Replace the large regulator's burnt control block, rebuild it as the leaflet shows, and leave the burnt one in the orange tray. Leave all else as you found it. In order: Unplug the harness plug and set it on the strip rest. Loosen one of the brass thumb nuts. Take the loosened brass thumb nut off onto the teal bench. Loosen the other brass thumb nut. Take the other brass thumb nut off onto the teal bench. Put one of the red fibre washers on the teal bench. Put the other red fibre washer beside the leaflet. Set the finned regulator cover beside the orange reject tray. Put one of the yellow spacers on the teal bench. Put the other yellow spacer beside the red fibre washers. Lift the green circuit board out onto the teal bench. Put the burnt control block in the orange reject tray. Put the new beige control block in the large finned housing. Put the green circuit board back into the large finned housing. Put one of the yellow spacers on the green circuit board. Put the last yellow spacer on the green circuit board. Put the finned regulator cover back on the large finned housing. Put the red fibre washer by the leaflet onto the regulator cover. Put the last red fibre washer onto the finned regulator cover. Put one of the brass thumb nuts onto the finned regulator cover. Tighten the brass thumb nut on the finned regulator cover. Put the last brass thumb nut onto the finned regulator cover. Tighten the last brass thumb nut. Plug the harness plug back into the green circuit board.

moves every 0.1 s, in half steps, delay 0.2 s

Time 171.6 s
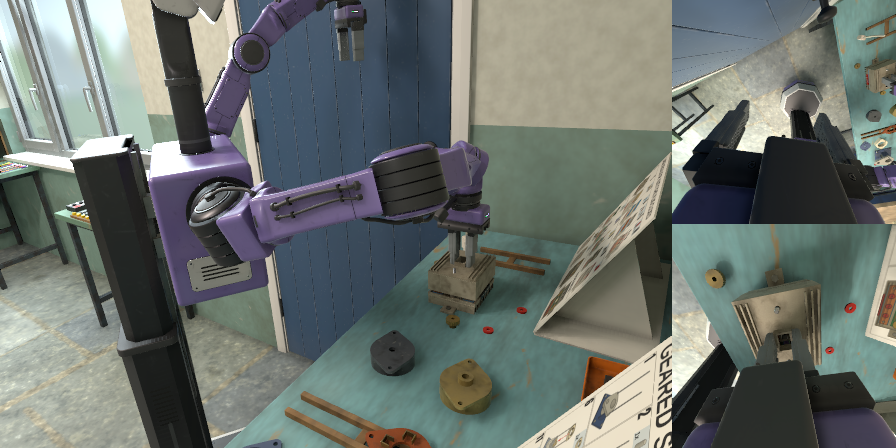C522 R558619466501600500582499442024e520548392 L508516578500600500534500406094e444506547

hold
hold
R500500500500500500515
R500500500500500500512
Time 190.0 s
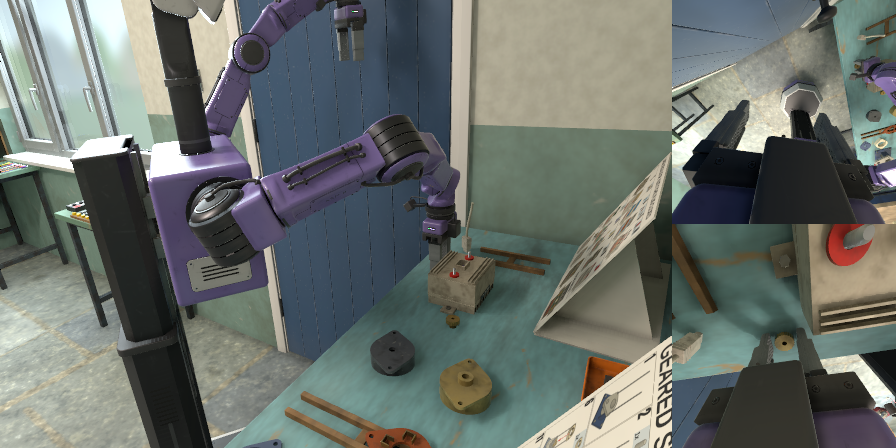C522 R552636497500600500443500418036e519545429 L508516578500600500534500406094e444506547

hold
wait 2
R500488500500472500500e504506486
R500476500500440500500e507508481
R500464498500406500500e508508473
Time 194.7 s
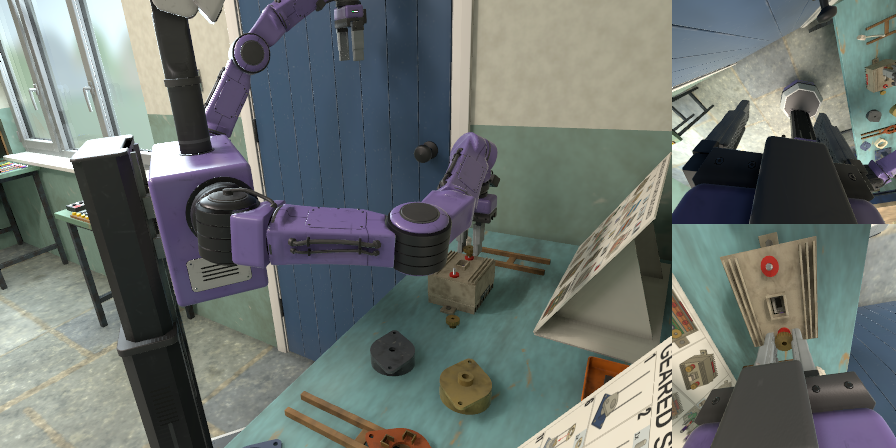C522 R564617475500600500419500559024e524573402 L508516577500600500534500406094e444506547

R500500500498634500500
R500500500498634500500e500474498
R500500500500634500500
R500500500498634500500e498472500
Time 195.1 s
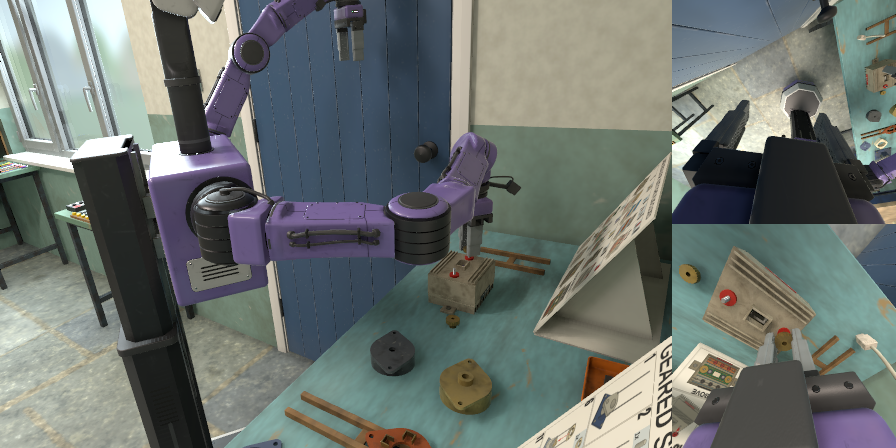C522 R564617475500600500489500599024e524568401 L508516577500600500534500406094e444506547

R500500500498636500500
R500500500500636500500e498472502
R500502500500634500500
R500500500500634500500e498474502
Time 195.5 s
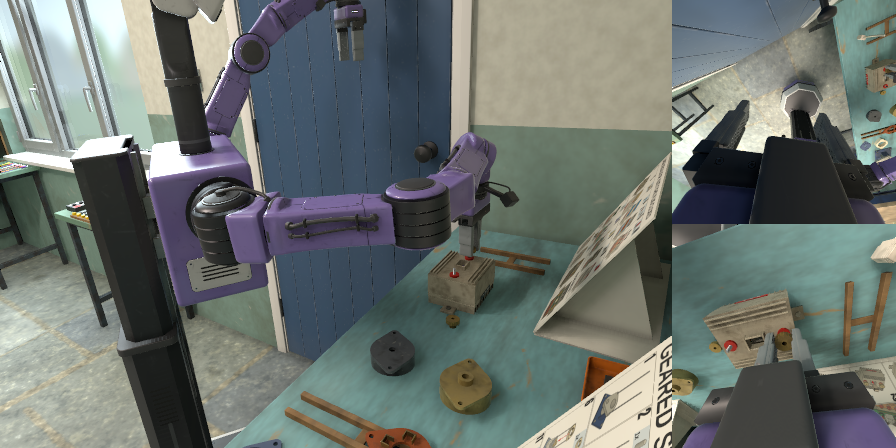C522 R564617475500600500571500571024e524563401 L508516577500600500534500406094e444506547

R500500500500634500500
R500500500500636500500e497470506
R500500500500636500500
R500500500500636500500e495472505
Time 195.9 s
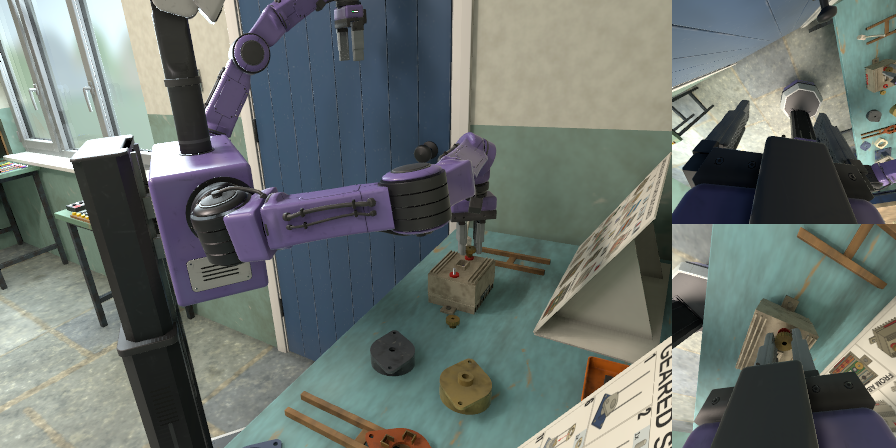C522 R564617475500600500599500490024e523557401 L508516577500600500534500406094e444506547

R500502500500634500500
R500500500500634500500
R500500500500634500500e492466511
R500500500500636500500
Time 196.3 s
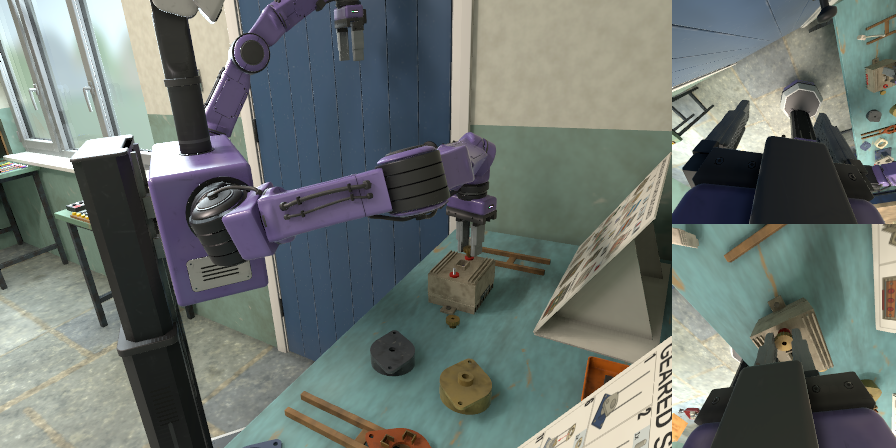C522 R564617475500600500554500416024e522551403 L508516577500600500534500406094e444506547

R500500500500636500500e492470513
R500502500500636500500
R500502500500634500500e490468515
R500502500500634500500
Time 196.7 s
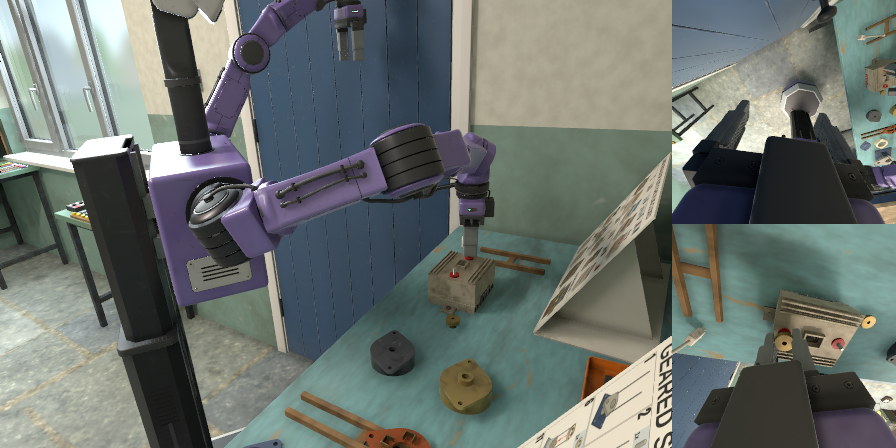C522 R564617475500600500467500405024e521544405 L508516577500600500534500406094e444506547

R500502500500626500500e487468516
R500500500500586498500
hold
R500500500500508500500
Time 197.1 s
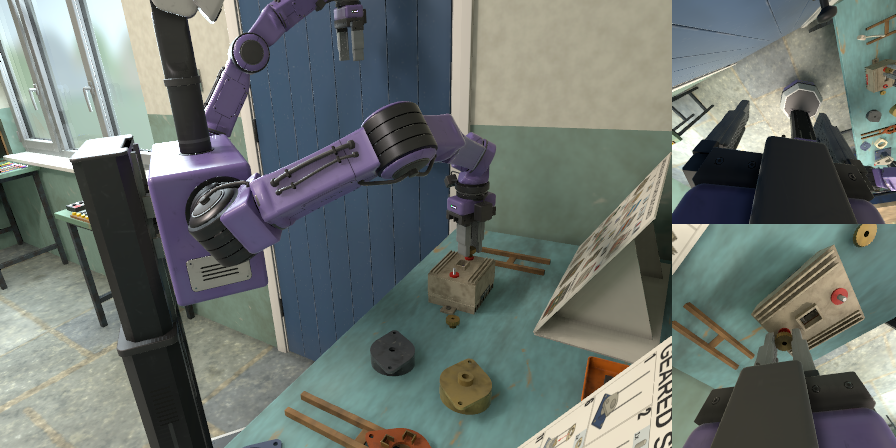C522 R564617475500600500408500462024e519537409 L508516578500600500535500406094e444506547

hold
hold
hold
R500502500500452500515e506516489
R500502500500402500508
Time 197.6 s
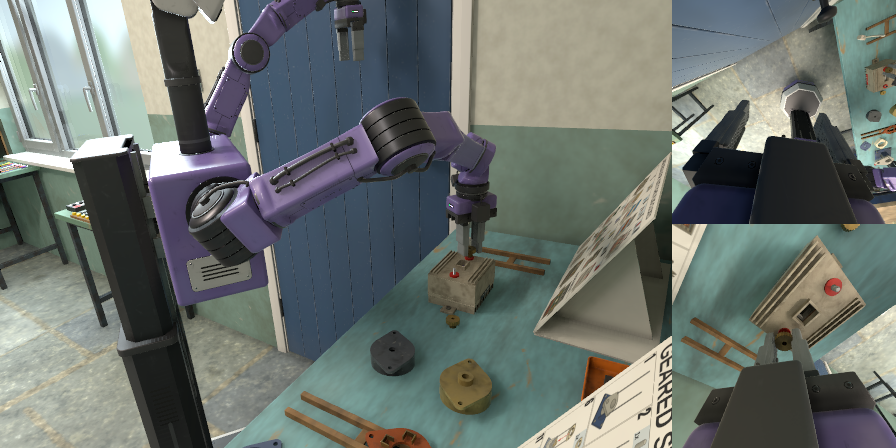C522 R564617475500600500405500470024e518536410 L508516578500600500534500406094e444506547

R500502500500370500500e514538478
R500500500500366500500
R500500500500364500500e511538480
R500498500500364500500
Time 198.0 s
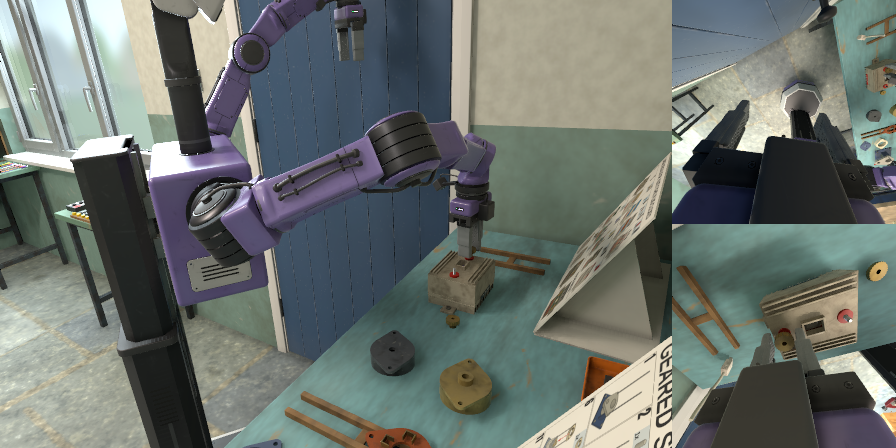C522 R564617475500600500440500420032e520540407 L508516578500600500534500406094e444506547

R500500500500366500500e508536485
R500500500500366500500
R500500500500366500500e508536489
R500500500500364500500
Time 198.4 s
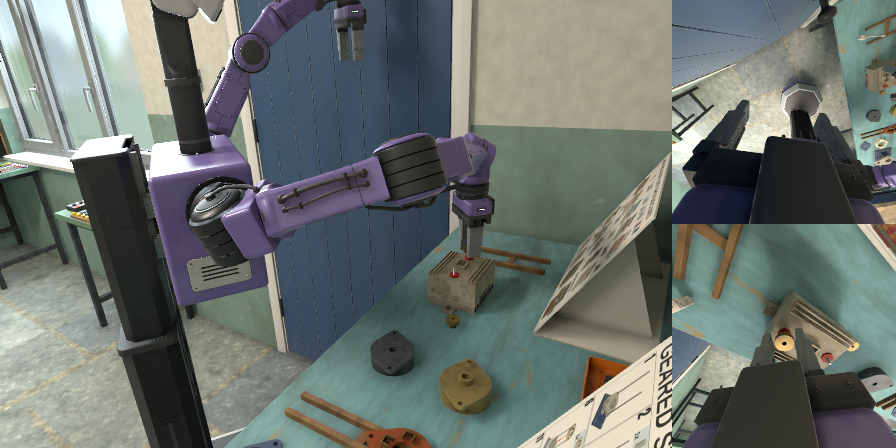C522 R564617475500600500525500403032e522547404 L508516578500600500534500406094e444506547

R500500500500366500500e506536491
R498500500500366500500
R500500500500366500500e505534495
R500500500500364500500
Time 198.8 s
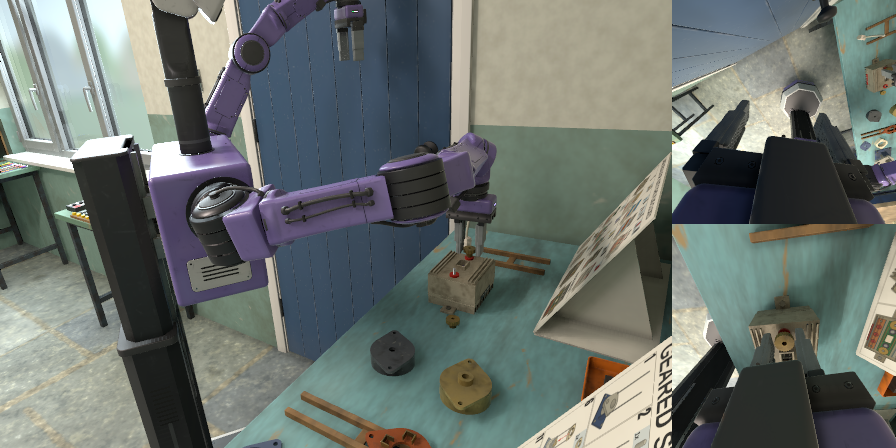C522 R564617475500600500591500459032e523553402 L508516578500600500534500406094e444506547

R500500500500364500500e504534499
R500500500500366500500
R500500500500366498500e502532498
R500500500500366498500
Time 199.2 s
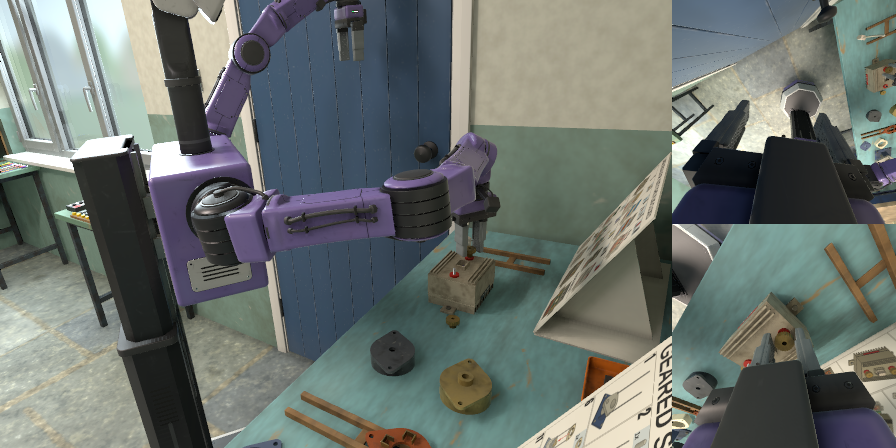C522 R564617475500600500589500546032e524559401 L508516578500600500534500406094e444506547

R498502500500364500500e502532500
R500500500500364500500
R500500500500366500500e500534502
R500500500500366500500
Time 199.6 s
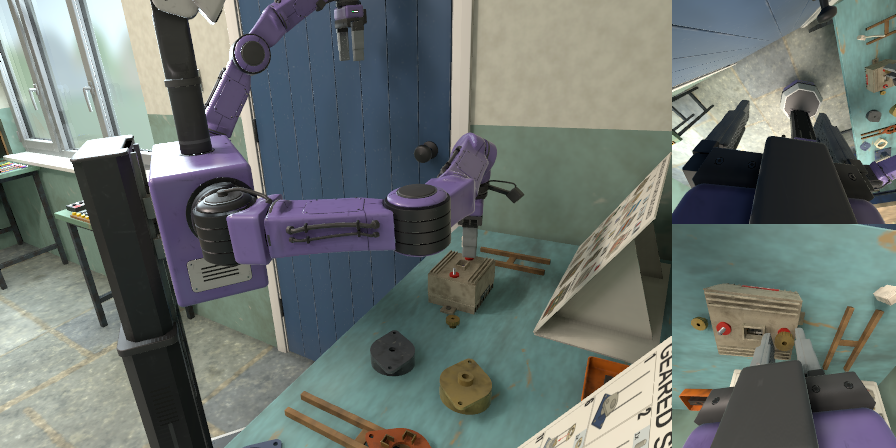C522 R564617475500600500520500598032e524565401 L508516578500600500534500406094e444506547

R500502500500366500500e499532506
R500500502500374500500
R500500500500414500500
R500500500500468498468
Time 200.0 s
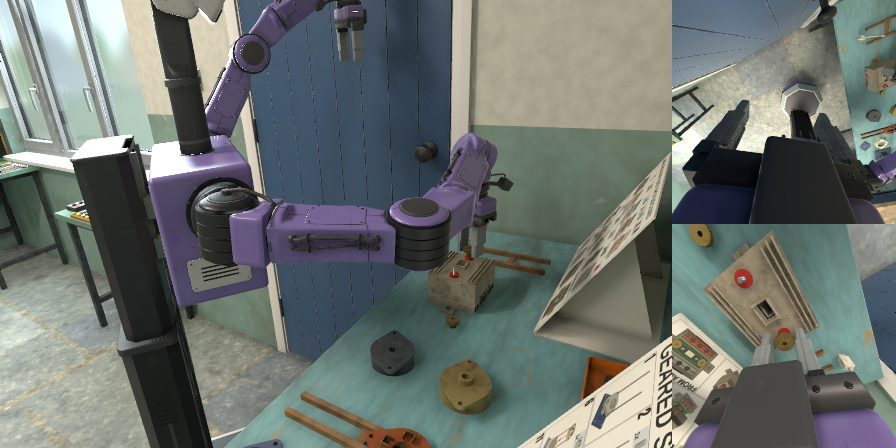C522 R564617475500600500436500577032e524571402 L508516578500600500534500406094e444506547

R500500500500540500500e499496496
R498500500500596500500
R498500500500628500500e501476496
R498500500500636500500
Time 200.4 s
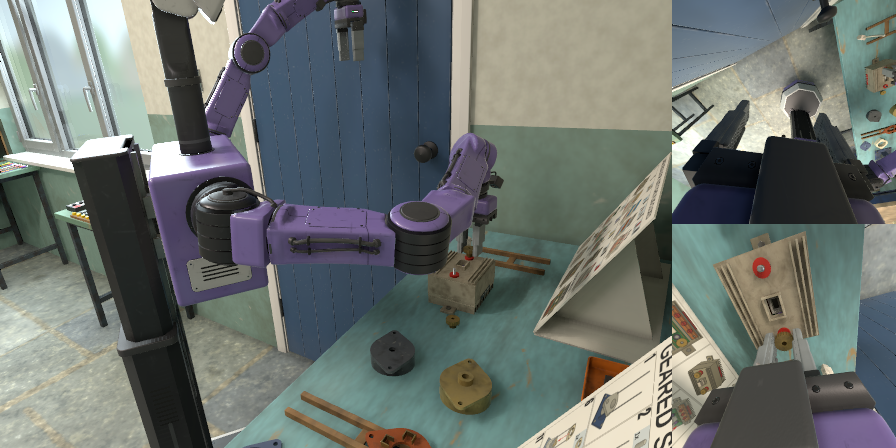C522 R564617475500600500430500571026e524572402 L508516578500600500534500406094e444506547

R498500500500636500500e500472498
R498500500500634500500
R498500500500634500500e498474498
R498500500500636500500
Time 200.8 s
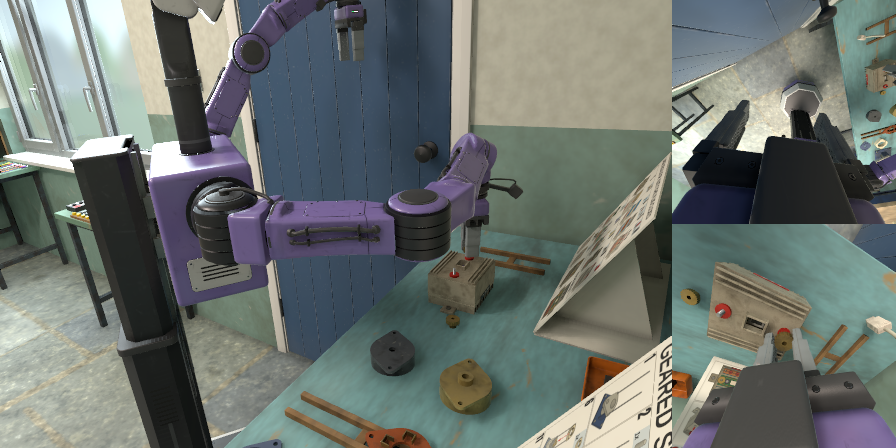C522 R564617475500600500511500599026e524567401 L508516578500600500534500406094e444506547

R498500500500636500500e498474500
R500500500500634500500
R500500500500634500500e498472502
R500500500500636500500
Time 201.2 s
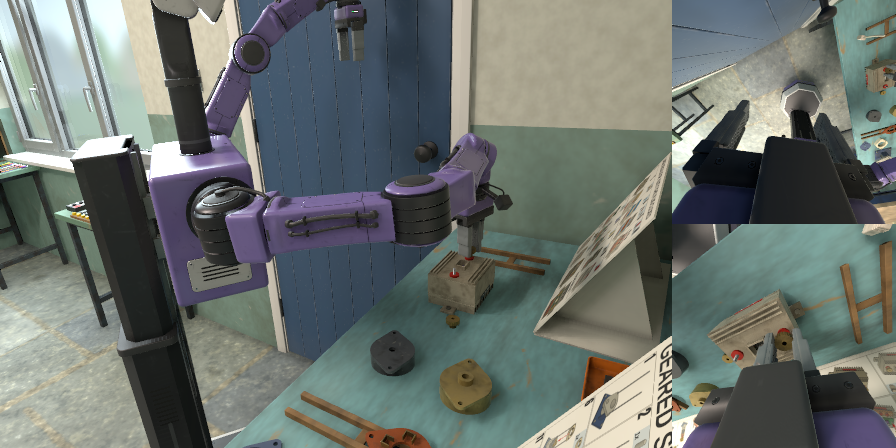C522 R564617475500600500585500553026e524561401 L508516578500600500534500406094e444506547

R500500500500636500500e495470503
R500500500500634500500
R500500500500634500500e495472505
R500500500500636500500
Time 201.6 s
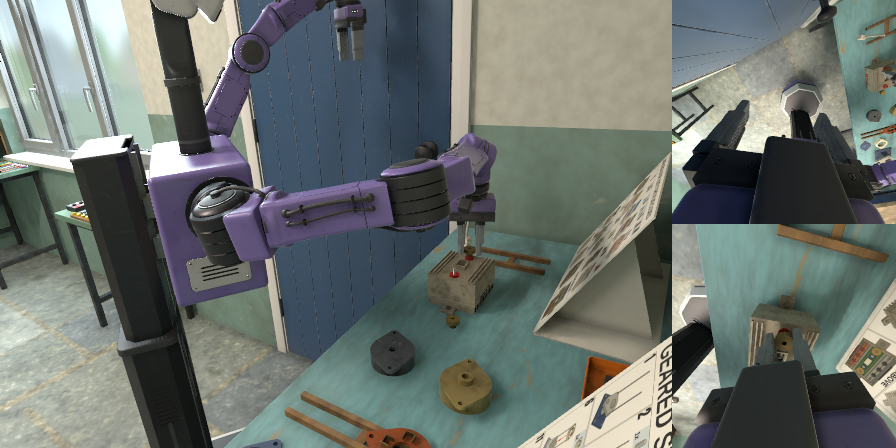C522 R564617475500600500594500467026e523555402 L508516577500600500534500406094e444506547

R500500500500636500500e494470509
R500500500500634500500
R500500500500634500500e492468511
R500500500500634500500
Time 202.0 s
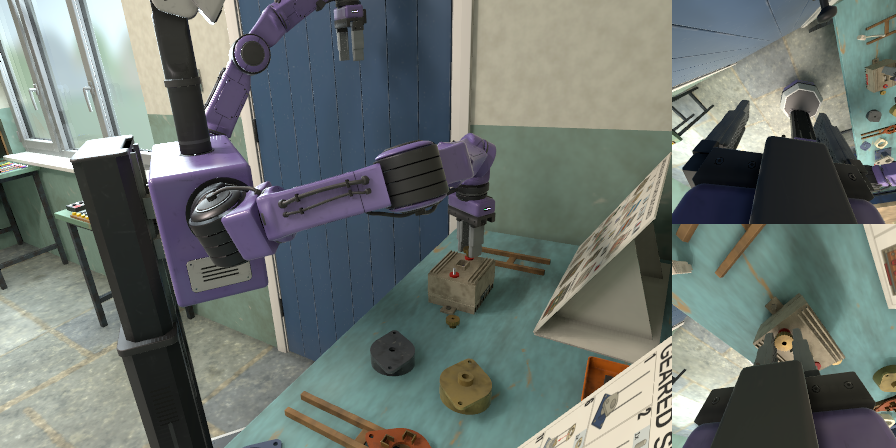C522 R564617475500600500533500406026e522549403 L508516578500600500534500406094e444506547

R500500500500636500500e492468515
R500500500500636500500
R500500500500636500500e489468519
R500500500500626500500
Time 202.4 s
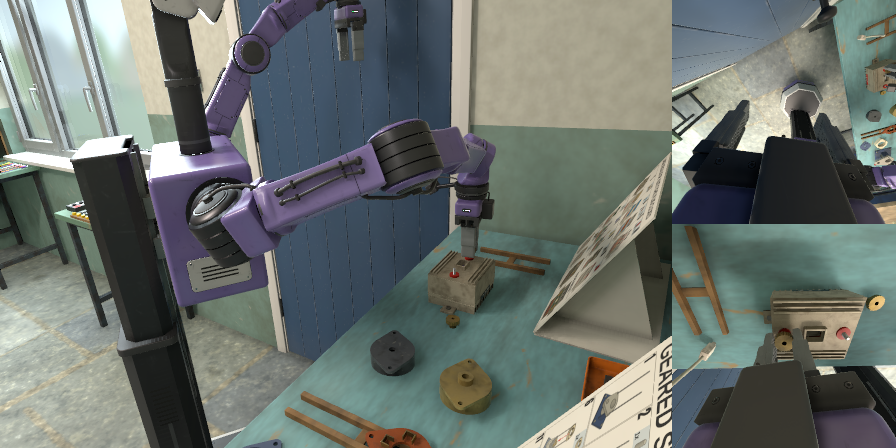C522 R564617475500600500447500415026e520543406 L508516578500600500534500406094e444506547

R500500500500584500500
R500500500500538500500
hold
hold
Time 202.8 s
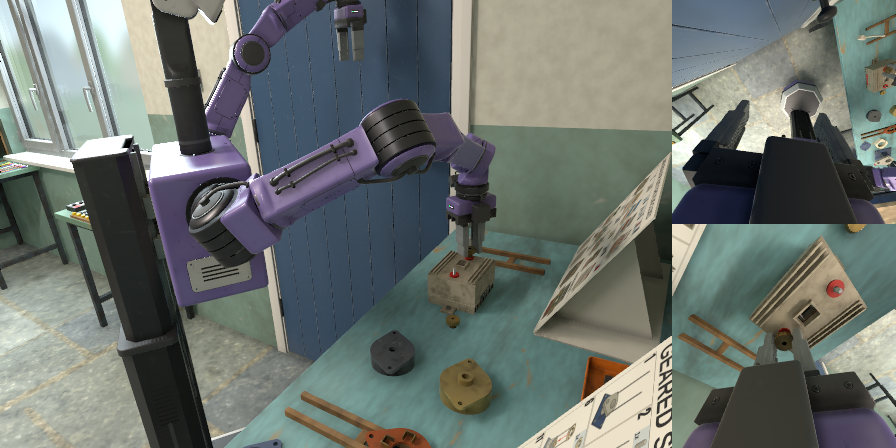C522 R564617475500600500405500469026e518537409 L508516578500600500534500406094e444506547

hold
R500500500498450500514e508518489
R500500500498400500507
R500500498500370500500e514538476
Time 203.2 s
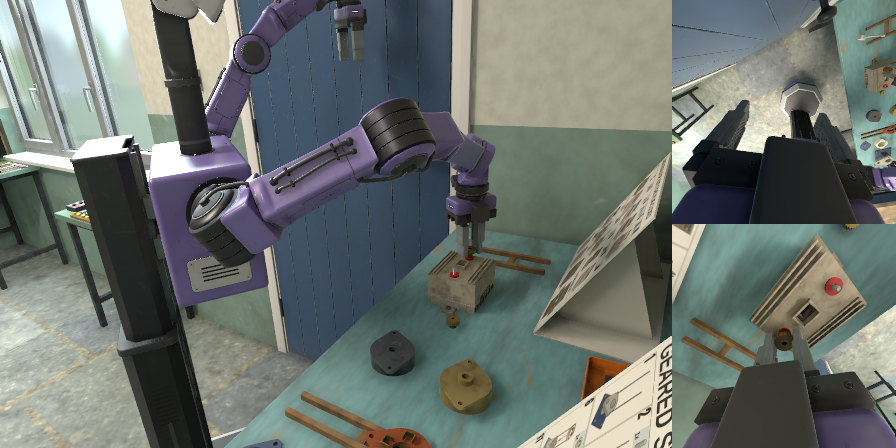C522 R564617475500600500405500469026e518536409 L508516578500600500534500406094e444506547

R500500498500366500500
R500500500500366500500e511538481
R500500500500364500500
R500500500500364500500e510538485
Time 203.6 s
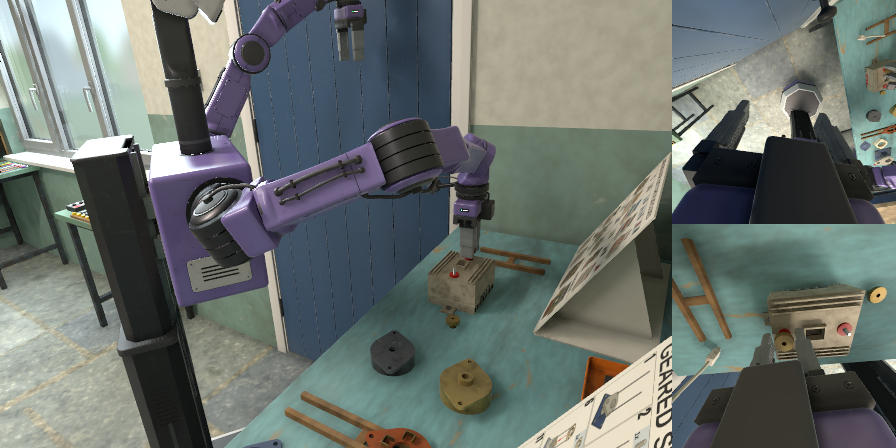C522 R564617475500600500459500409033e520542406 L508516577500600500534500406094e444506547

R500500500500366500500
R500500500498366500500e507536491
R500500500498366500500
R500500500500366500500e506536491
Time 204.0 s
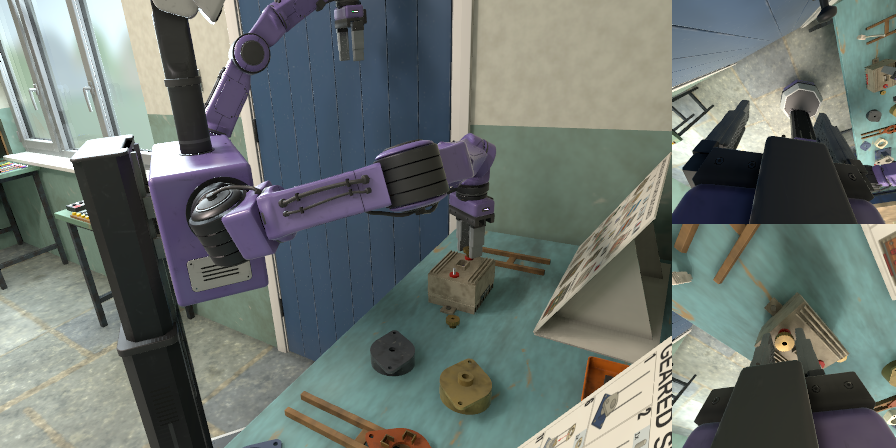C522 R564617475500600500546500411033e522549403 L508516578500600500534500406094e444506547

R500500500500366500500
R500500500500364500500e505532495
R500500500500364500500
R498500500500366500500e503532496
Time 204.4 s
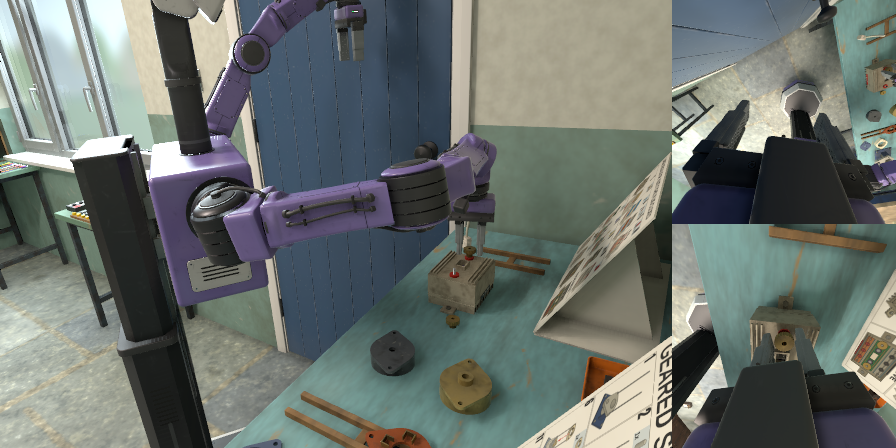C522 R564617475500600500598500480033e523555402 L508516578500600500534500406094e444506547

R498500500500366500500
R500500500500366500500e502534498
R500500500500364500500
R500502500500364498500e502532500
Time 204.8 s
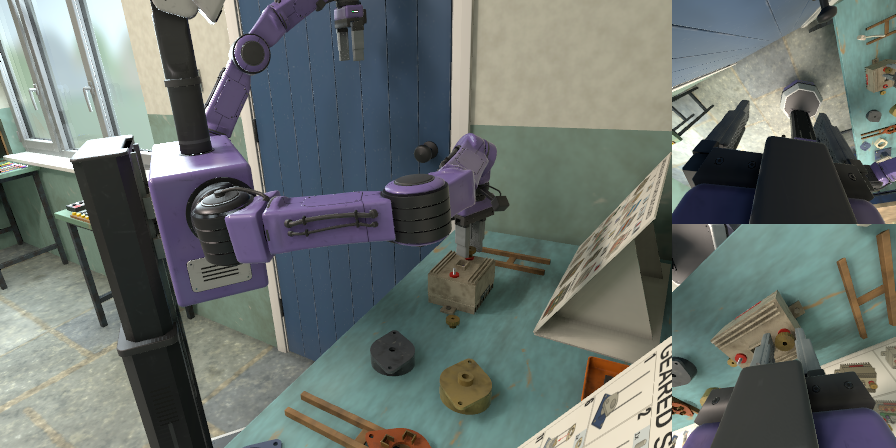C522 R564617475500600500577500564033e524561401 L508516578500600500534500406094e444506547

R500500500500364498500
R500500500500366500500e500532502
R500500500500366500500
R500500500500366500500e499534504
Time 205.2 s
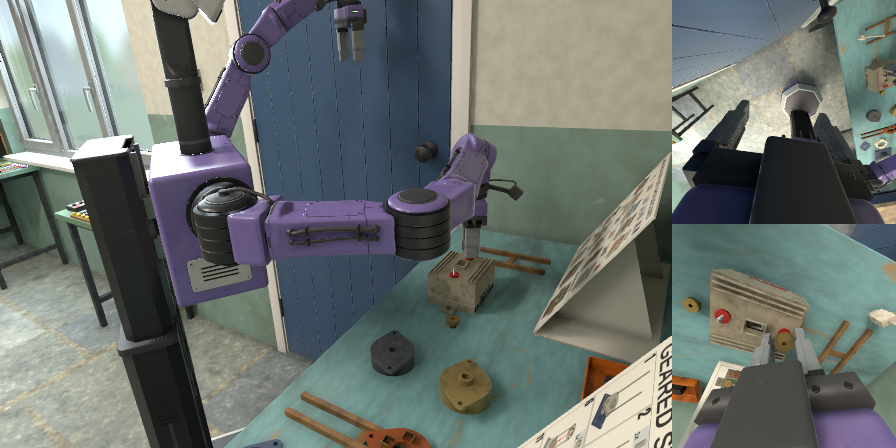C522 R564617475500600500497500600033e524567401 L508516578500600500534500406094e444506547

R500500500500374500500
R500500500500414500500
R500500500500470500468
R500500500500542500500e500494500
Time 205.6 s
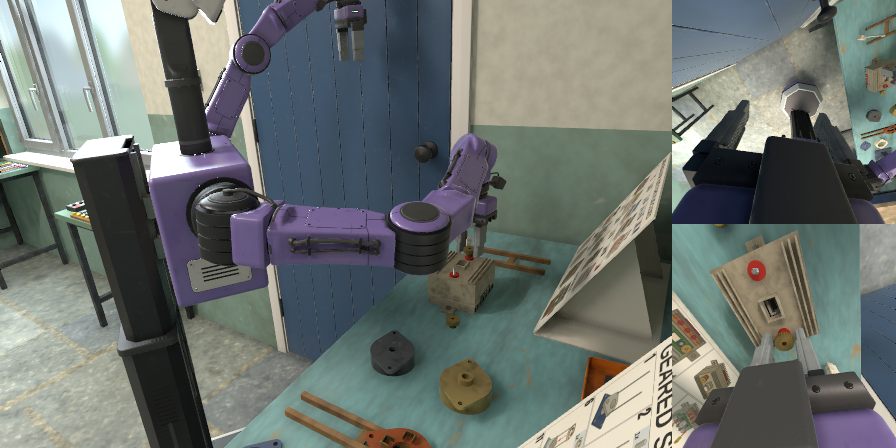C522 R564617475500600500423500564033e524573402 L508516578500600500534500406094e444506547

R500500500500596500500
R500500500500626500500e501474496
R500500500500634500500
R500500500500636500500e501472496
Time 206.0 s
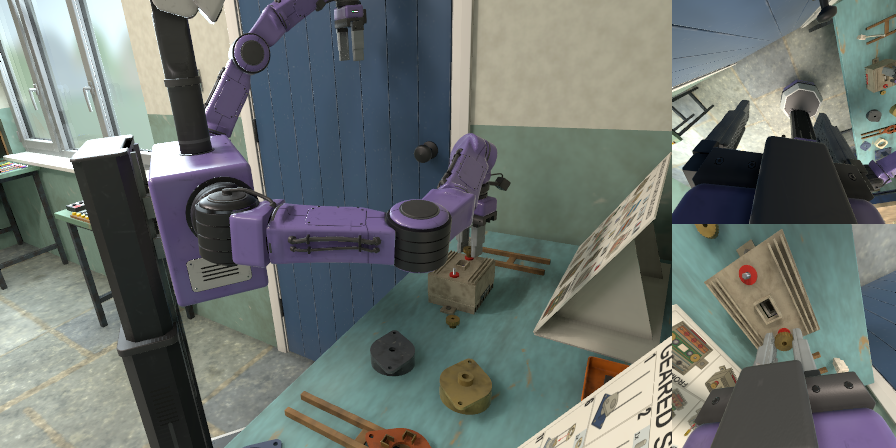C522 R564617475500600500447500585026e524572402 L508516577500600500534500406094e444506547

R500500500500636500500
R500500500500634500500e498474498
R500500500500634500500
R500500500500636500500e498474500
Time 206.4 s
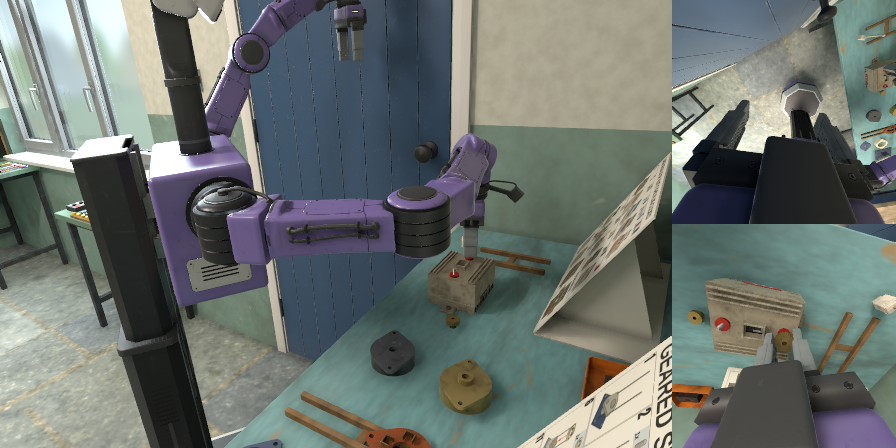C522 R564617475500600500533500594026e524566401 L508516577500600500534500406094e444506547

R500500500500636500500
R500500500500634500500e498472502
R500500500500634500500
R500500500500636500500e497472506
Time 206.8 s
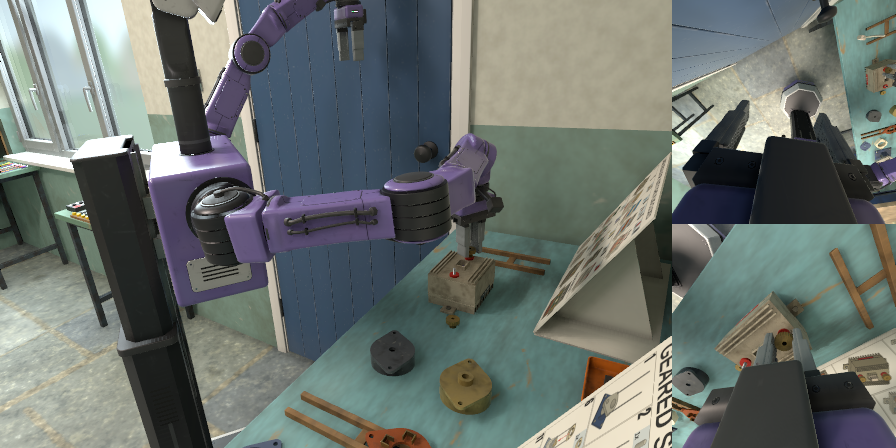C522 R564617475500600500594500533026e524560401 L508516578500600500534500406094e444506547

R500500500500636500500
R500500500500634500500e495472505
R500500500500634500500
R500500500500636500500e494470509
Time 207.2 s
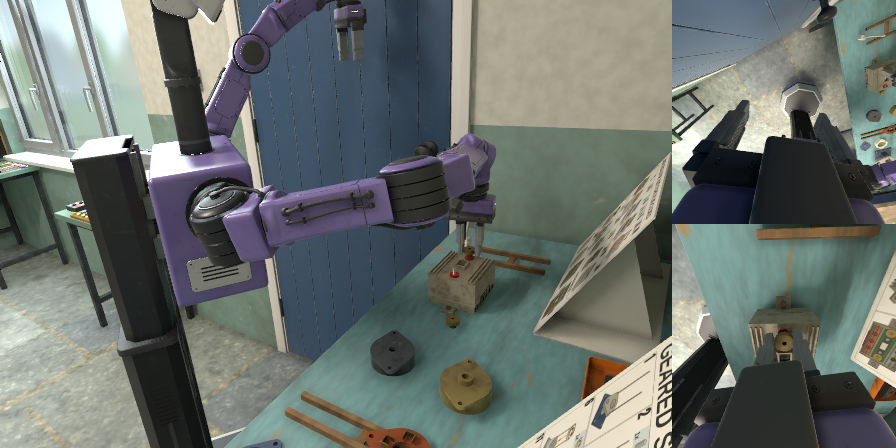C522 R564618475500600500585500447026e523554402 L508516577500600500535500406094e444506547

R500500500500636500500
R500500500500634500500e492468511
R500500500500634500500
R500500500500636500500e492468515
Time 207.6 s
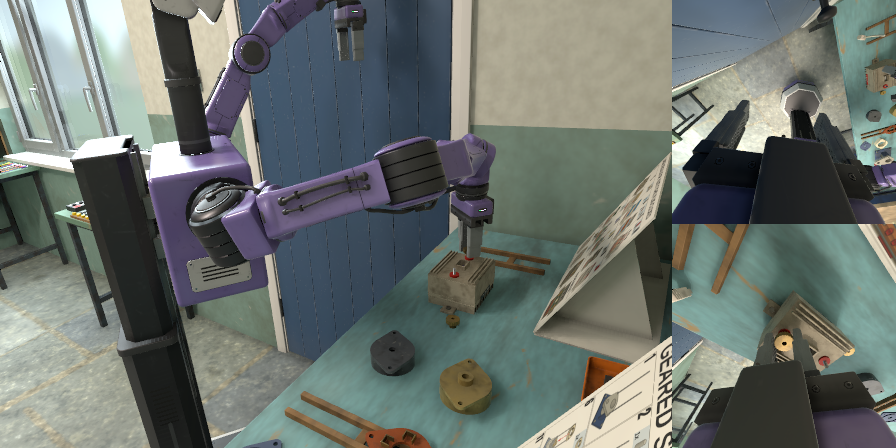C522 R564618475500600500511500401026e522548404 L508516577500600500534500406094e444506547

R500500500500636500500
R500500500500634500500e489468517
R500500500500626500500
R500500500500586500500
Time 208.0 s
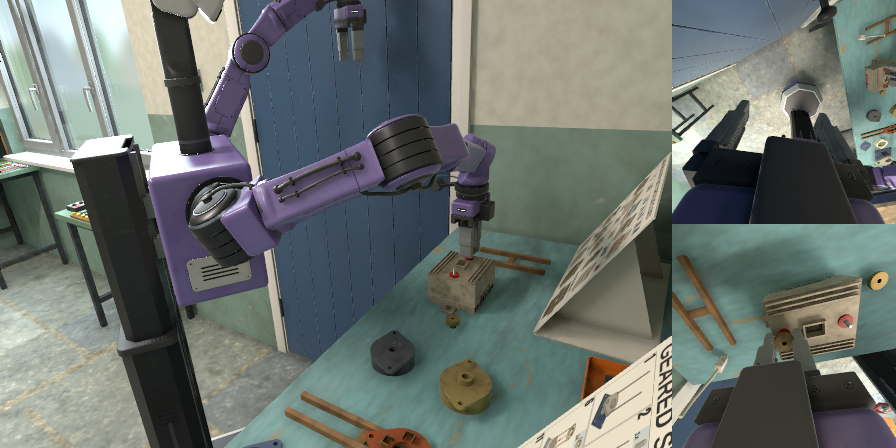C522 R564618475500600500429500429026e520541407 L508516577500600500534500406094e444506547

hold
hold
hold
R500500500500500500500
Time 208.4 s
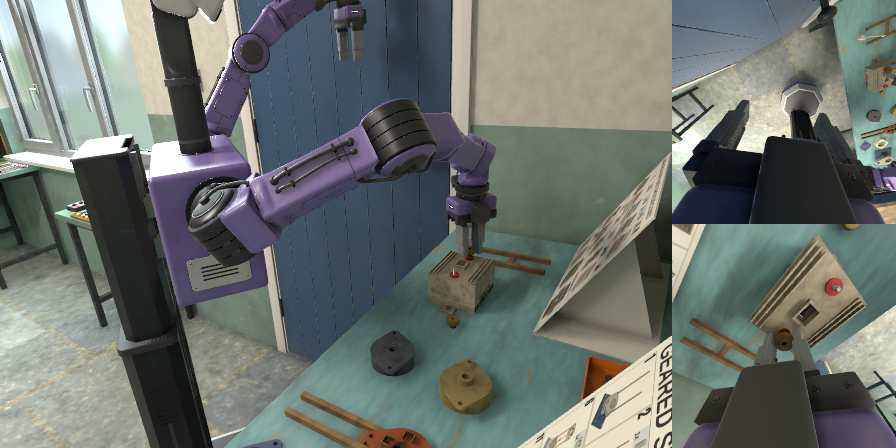C522 R564618475500600500404500471026e518537410 L508516578500600500534500406094e444506547

R500500500500474500515e503510492
R500500500500426500506
R500500500500386500500e512534478
R500500500500368500500
R500500498500366500500e511538480
